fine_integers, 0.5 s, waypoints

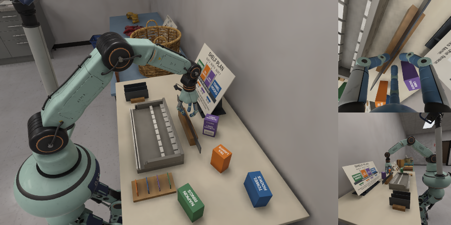R 515 263 124, -1 0 -100, 98 17 -1, 26, tips 0 -21 147, 19 10 146, -19 10 146. Base. Camera 398 -518 821, 2 75 -66, 100 -5 -3
51453,26263,12351,-20164,-24020,41,2612,0,-2095,14662,1859,1002,14621,-1857,1006,14621,0,0,0

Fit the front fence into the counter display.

51522,26289,10183,-20257,-23971,70,2622,0,-2073,14586,1869,1004,14617,-1869,1003,14617,-5,-3,0
